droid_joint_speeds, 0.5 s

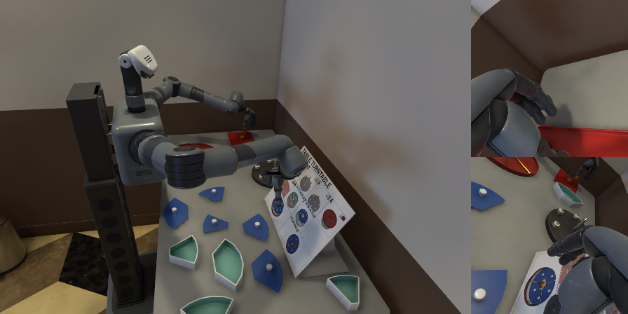R joints 96 100 -98 111 138 -60 -63, 492 -307 179, -1 -1 -100, 21 98 -1, 96, tips 17 -13 122, 29 106 123, 6 107 125, -18 107 121. L joints 58 80 -73 92 54 -54 71, 662 444 92, -1 1 -100, -88 -48 0, 44, tips 17 -17 124, 26 -77 125, 6 -77 125, -13 -40 67. Torso joints 566. Base. Camera 81 -1093 841, 27 82 -51, 95 -30 2

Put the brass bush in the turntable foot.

[0.00, 0.00, 0.00, 0.00, 0.00, 0.00, 0.00, 0.00, 0.000, 0.000, 0.000, 0.000, 0.000, 0.000, 0.000, 0.000, 0.000, 0.000, 0.000, 0.000, -0.06, 0.03, 0.03, -0.26, 0.18, 0.18, -0.30, 0.54, 0.000, 0.000, 0.000, 0.000, 0.000, 0.000, 0.000, 0.000, 0.000, 0.000, 0.000, 0.000, -0.001, 0.000, 0.000, 0.000]
